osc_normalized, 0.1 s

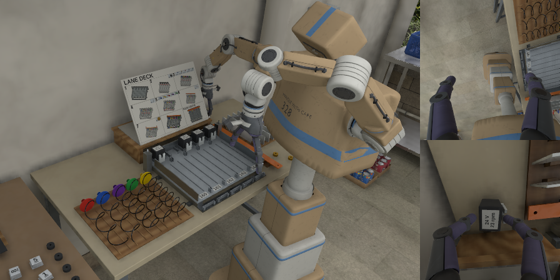R 44 -748 53, 0 0 -100, -9 100 0, 50, tips 0 -34 146, 0 33 147. L 394 112 430, 0 0 -100, 0 -100 0, 126, tips 0 75 146, 0 -74 147. Base. Camera 995 872 1105, -44 -71 -55, -88 47 9

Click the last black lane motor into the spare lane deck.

[0.006, -0.002, -0.005, 0.000, 0.000, 0.000, 0.39, 0.000, 0.000, 0.000, 0.000, 0.000, 0.000, 0.000, 0.000, 0.000, 0.000, 0.000, 0.000, -1.00, 0.000, 0.000, 0.000, 0.000, 0.000, 0.000, 0.000, 0.000, 0.000]
